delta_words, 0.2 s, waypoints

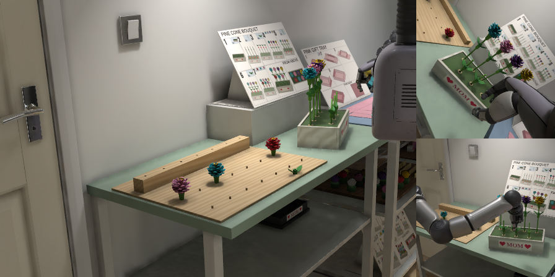R 533 371 1843, -3 100 2, -92 -3 40, 12, tips 13 22 105, 12 57 105, 6 36 62, -8 34 55. Base. Camera 1311, -1 27 96, 100 5 0

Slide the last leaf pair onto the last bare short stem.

R left 6 up 21 near 7 ccw 3 close 1t500501500i500500500m500500500r500500500 B500500500
